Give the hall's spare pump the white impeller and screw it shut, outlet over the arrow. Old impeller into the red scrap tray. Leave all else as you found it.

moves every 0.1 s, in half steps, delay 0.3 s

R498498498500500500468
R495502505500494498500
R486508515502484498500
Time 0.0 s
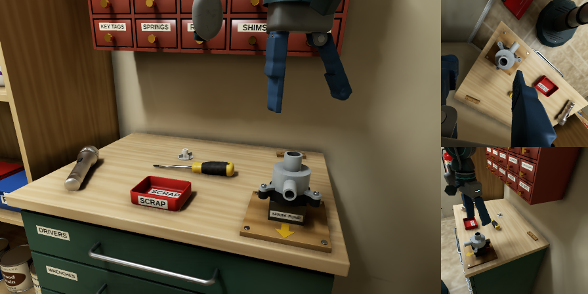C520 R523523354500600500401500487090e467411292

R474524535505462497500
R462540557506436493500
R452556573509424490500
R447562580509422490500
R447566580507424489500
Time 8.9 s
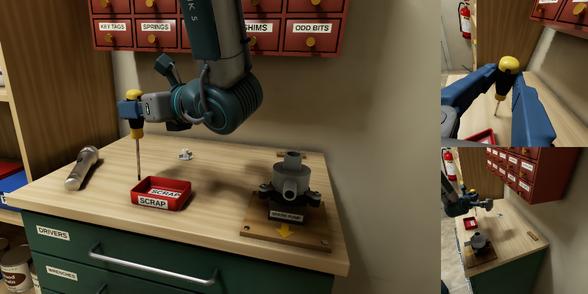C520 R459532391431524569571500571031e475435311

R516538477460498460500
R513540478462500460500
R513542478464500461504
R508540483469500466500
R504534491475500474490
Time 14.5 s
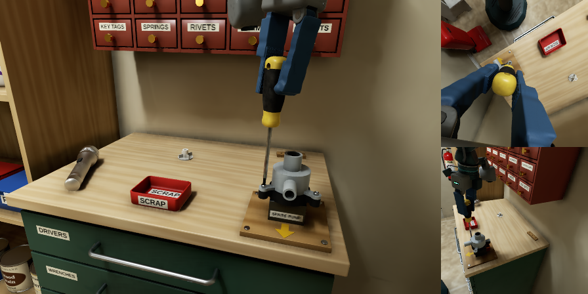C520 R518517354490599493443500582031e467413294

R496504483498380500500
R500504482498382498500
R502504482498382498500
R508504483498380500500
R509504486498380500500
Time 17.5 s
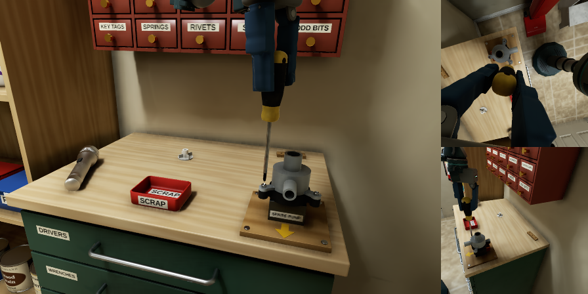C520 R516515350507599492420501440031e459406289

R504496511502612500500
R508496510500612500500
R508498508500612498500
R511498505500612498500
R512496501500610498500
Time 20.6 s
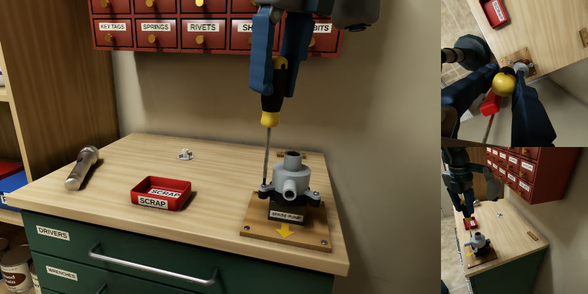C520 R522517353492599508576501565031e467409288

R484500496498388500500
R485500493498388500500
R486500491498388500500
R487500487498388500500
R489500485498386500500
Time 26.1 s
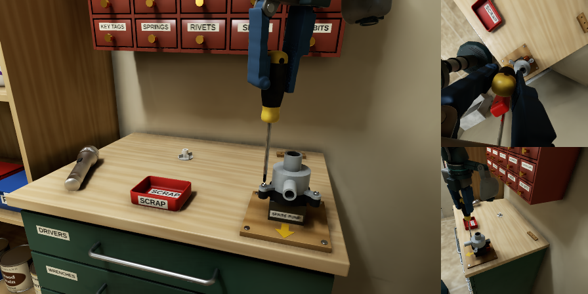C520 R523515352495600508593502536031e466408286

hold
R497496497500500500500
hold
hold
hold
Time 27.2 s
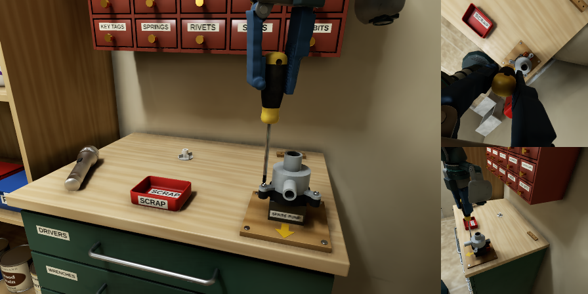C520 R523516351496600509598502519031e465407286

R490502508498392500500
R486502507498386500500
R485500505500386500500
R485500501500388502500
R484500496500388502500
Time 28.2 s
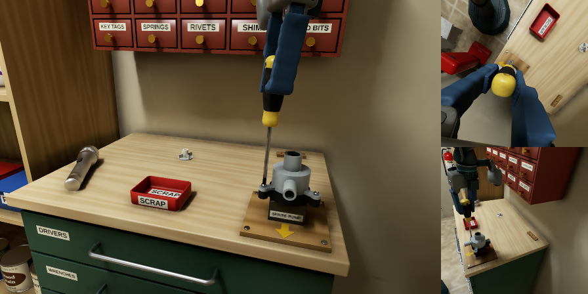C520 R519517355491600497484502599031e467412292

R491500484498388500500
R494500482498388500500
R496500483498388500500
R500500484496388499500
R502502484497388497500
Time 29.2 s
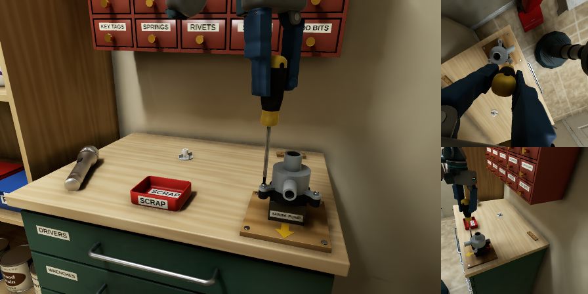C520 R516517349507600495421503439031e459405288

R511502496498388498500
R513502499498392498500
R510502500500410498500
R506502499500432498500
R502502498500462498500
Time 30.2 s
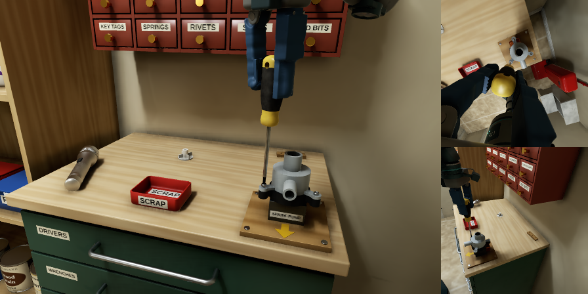C520 R521517348505600508559503419031e461404283

R498492498
R497486497498508500500
R491484496498546500500
R487490493500588500500
R483496494500608500500
R482498496500610500500
R485498501500610500500
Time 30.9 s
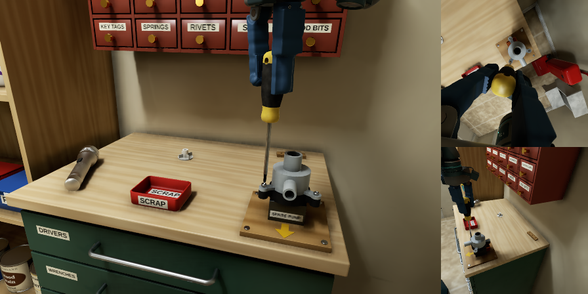C520 R521515348507600505539502408031e460403283

R485496503500612502500
R487496505500612502500
R488496508500612500500
R491496510500612500500
R493498511502612500500
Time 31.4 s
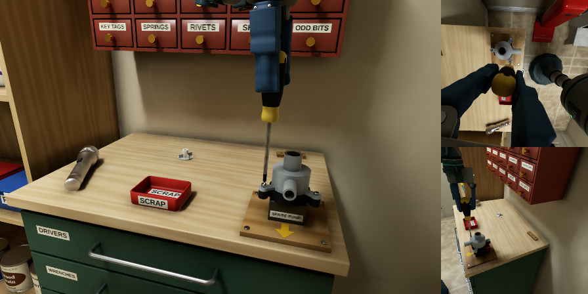C520 R517515348508600497443502418031e458404285

R495498511502612500500
R498496510500612500500
R502496511500612500500
R506498512500612498500
R506498508500610498500
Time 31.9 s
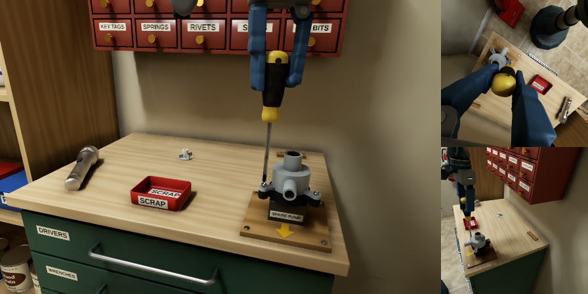C520 R516515352501600491401502517031e461408291

R509496506500610500500
R510496502500612500500
R512496501500612498500
R513496499500612498500
R511496496500612498500
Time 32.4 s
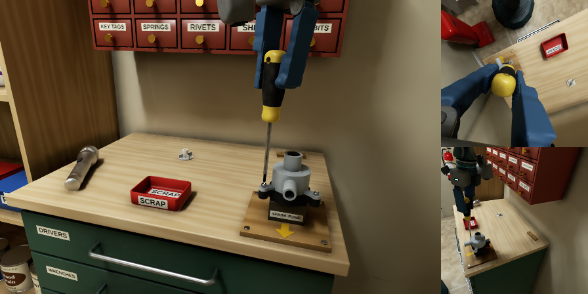C520 R518515354493600493454503589031e465411292

R510496492500612500500
R510496490500612498500
R509498488500612498500
R505496487500608500500
R503496486500590500500
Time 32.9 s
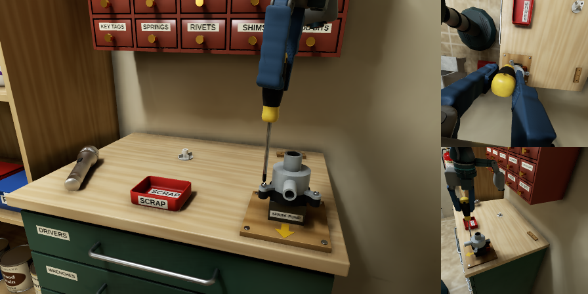C520 R521515354491600502552503585031e467411290

R501496488498568500500
R499496494498538500500
hold
hold
R498498498500500500500
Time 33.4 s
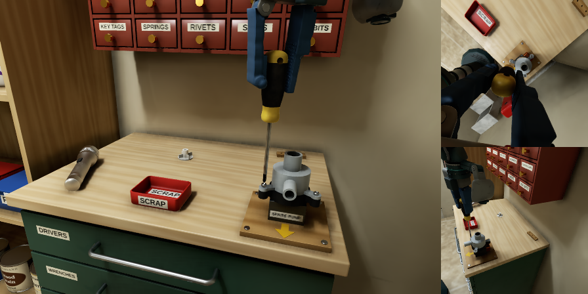C520 R523515351496600508598503520031e465407286

hold
hold
R497496497
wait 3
R498500498
R498502498502502500500
R498506498
R498506498500492500500
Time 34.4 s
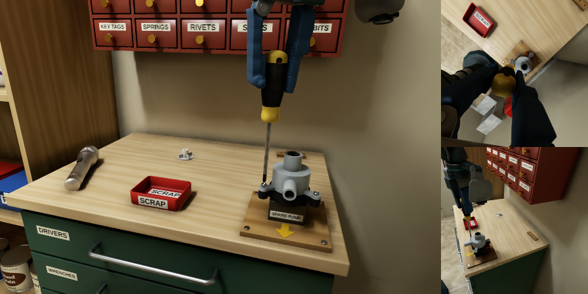C520 R523515351496600507598503519031e465407286

R495504503500454500500
R492502506500414500500
R490502508500392500500
R488502506500386500500
R485500503500386500500
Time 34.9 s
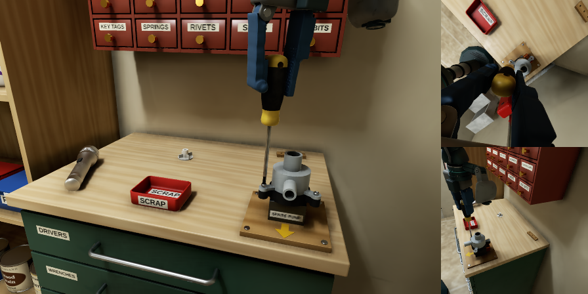C520 R523516352494600507592502539031e466408287

R484500500500388500500
R484500498498388500500
R484500496498388502500
R485500493498388502500
R484500490500388500500
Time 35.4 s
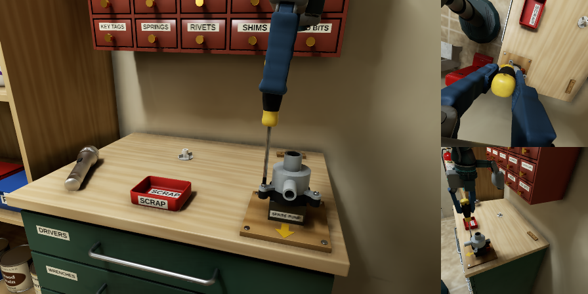C520 R520517355492600499515502599031e467411291

R485500486498386500500
R489500485498386500500
R491500484498388502500
R494500482498390500500
R496502483498388500500
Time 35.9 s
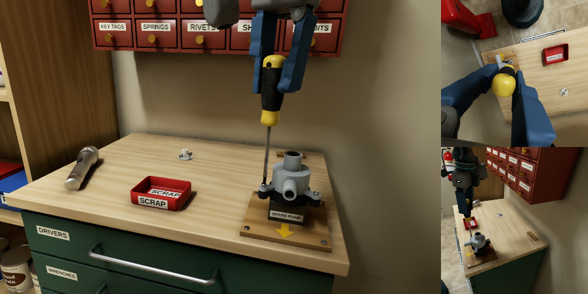C520 R516517353497600493422503563031e464410292

R498502483498388500500
R502502484498388500500
R504502484498388500500
R507502485498390500500
R509502488498390498500
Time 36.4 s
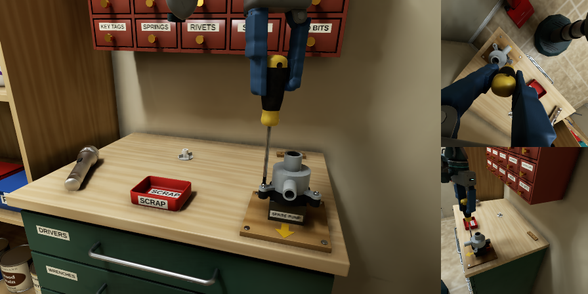C520 R516516350505600494406503467031e460407289

R510502490498388498500
R512502492498388498500
R513502495498388498500
R513502497500392498500
R510502500500410498500
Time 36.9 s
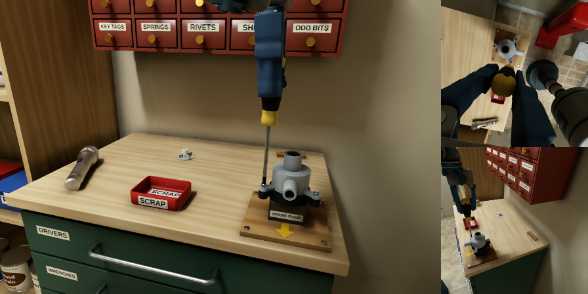C520 R518516347508600502480503402031e459404285

R506502501500432498500
R502502500498462498500
hold
hold
R499502496
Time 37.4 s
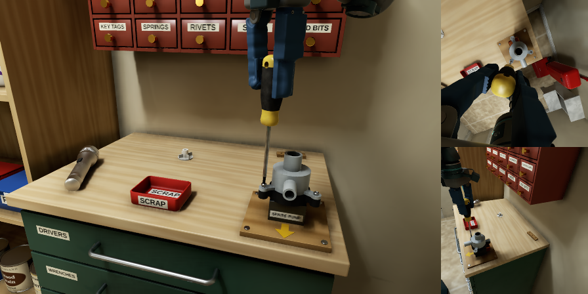C520 R521516348505600507558503419031e461404283

hold
hold
R498492498
R497486495500508500500
R493484494500546500500
R487490493500588500500
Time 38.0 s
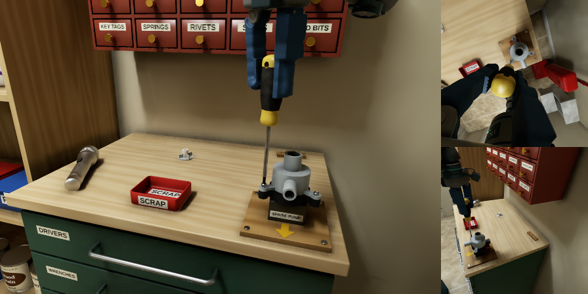C520 R521516348505600507559503419031e461404283

R483496494500608500500
R482498498500610502500
R485496501500612502500
R487496503500612502500
R487498505500612500500
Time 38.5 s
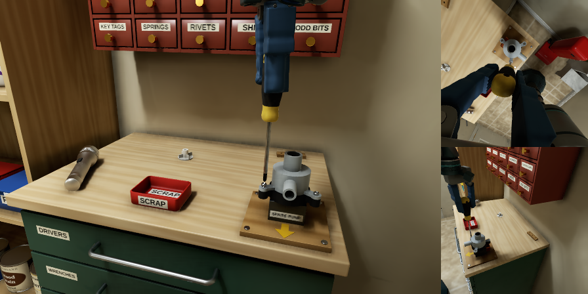C520 R519515347508600503500503400031e459403283

R488498508500612500500
R490496510500612500500
R491496510500610500500
R495498511500610500500
R499496512502612500500
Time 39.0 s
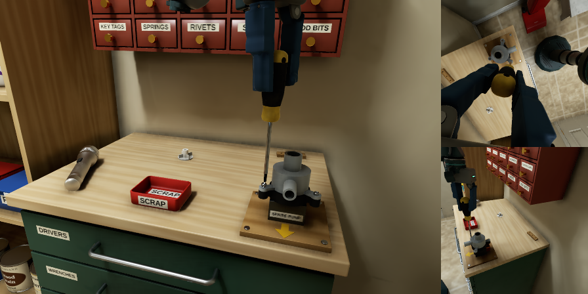C520 R516515349506600495415503448031e458405287

R502496511502612500500
R504496509500612500500
R506498508500612500500
R508498508500612498500
R511496505500612498500
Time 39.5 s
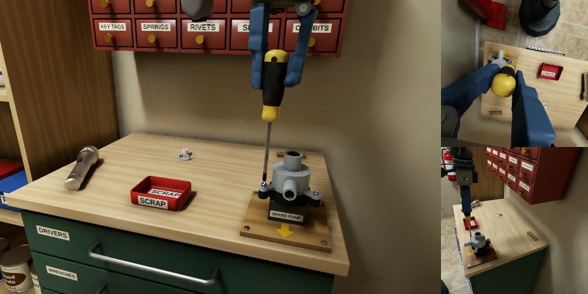C520 R516515353498600492411502546031e462408291

R512496501500612498500
R513498497500612500500
R511496496500612500500
R512496492500610498500
R510496490500610498500
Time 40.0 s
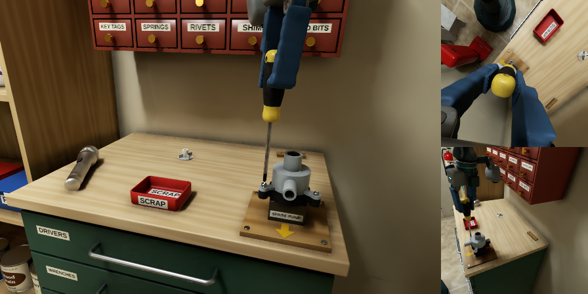C520 R520515355492600497504503600031e466411291

R507496487500612500500
R505496487500610500500
R503496486498592500500
R501496488498568500500
R499498494498536500500
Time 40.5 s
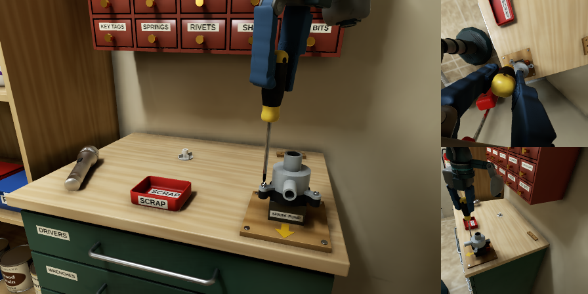C520 R522515353493600505582503557031e467409288

R498496498500512500500
R498496498500502500500
hold
hold
hold
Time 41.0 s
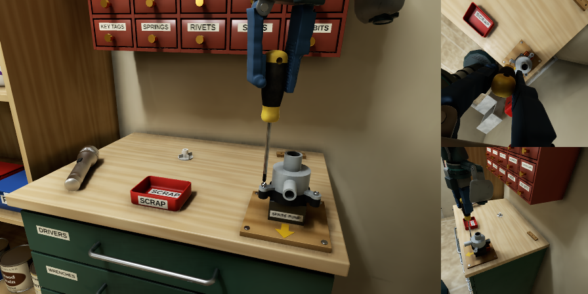C520 R523515351496600507598503519031e465408286

R498500500
R498504500
R498506500502502500500
R497506497502494500500
R496504501500454500500
R492502506500412500500
R490502508498392500500
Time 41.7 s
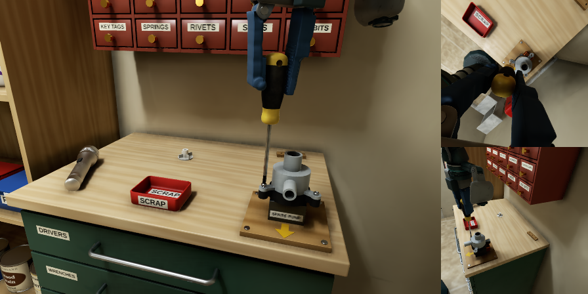C520 R523516352495600507598503519031e466408287

R488502506500388500500
R487500503500388500500
R485500501500388500500
R484500498500386500500
R484500496500386500500
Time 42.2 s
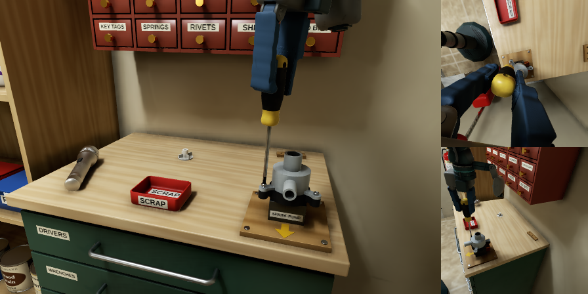C520 R521516354492600502553503585031e467411291

R485500493500388500500
R486500491498388500500
R486502489498388500500
R489502487498388500500
R491502484500386500500
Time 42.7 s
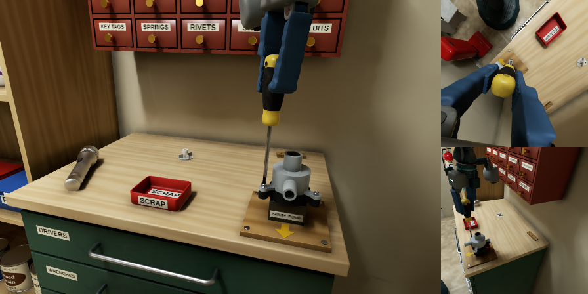C520 R518516355494600495464502593031e465411292

R494502482498386500500
R496502483498388500500
R498502481498388500500
R502502482498388500500
R504502482498388500500
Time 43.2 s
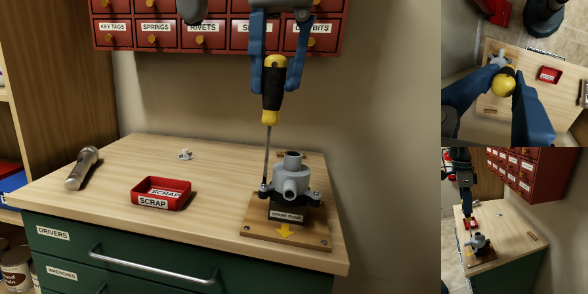C520 R516516352502600493402503517031e461408291

R507502485498388498500
R509502488498388498500
R510502490498388498500
R512502492498386498500
R513502495500386498500
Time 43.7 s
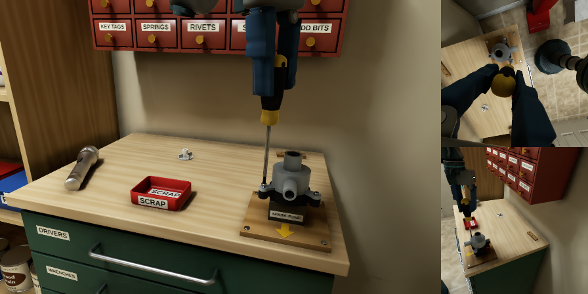C520 R517516348507600498434503425031e459404286

R513502497500392498500
R511502498500410498500
R506502501500430498500
R502502500500460498500
R498502498500486498500
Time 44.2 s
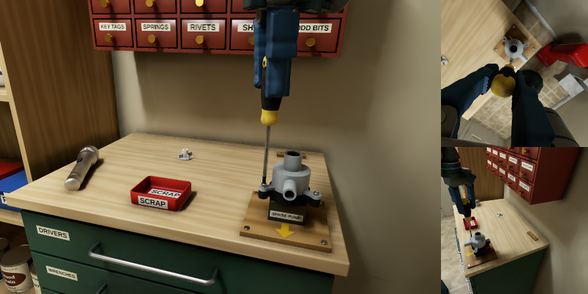C520 R521516347505600506537504407031e461404283

hold
hold
hold
R498492498
R498486498500508500500
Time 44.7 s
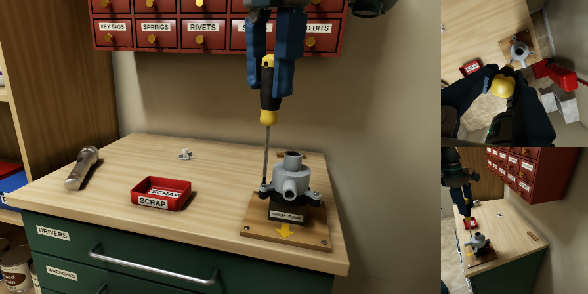C520 R521516348504600507559503419031e461404283

R493486494500546500500
R487490493500588502500
R483494494500608500500
R482498498498610502500
R484498500500610502500
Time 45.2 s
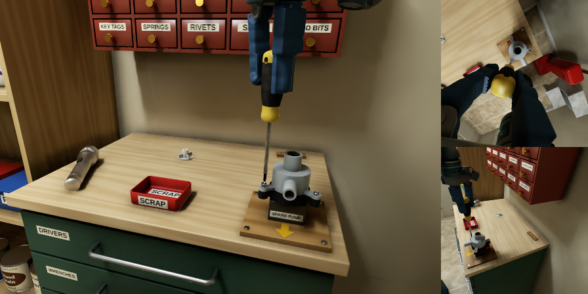C520 R521515348505600506539503408031e460404283

R487498503500612500500
R487496505500612500500
R488496508500612500500
R491496510500612500500
R493498511500612500500
